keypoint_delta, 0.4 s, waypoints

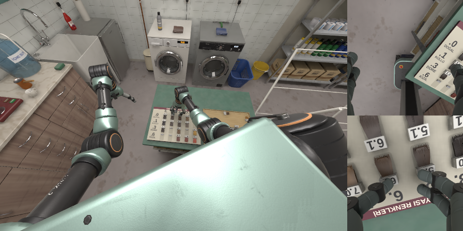R 29 781 470, -8 99 -6, -95 -6 30, 33, tips 0 -25 145, 12 25 146, -12 25 146. L -313 578 410, 0 100 0, 91 0 41, 126, tips 0 75 145, 12 -74 147, -12 -74 147. Base. Head -24 60. Camera 829, 0 87 50, 100 0 0

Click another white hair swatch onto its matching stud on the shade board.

R534483477506499492504501512t500499500i500500500m500499500 L501500502500500500500500500 B500500500
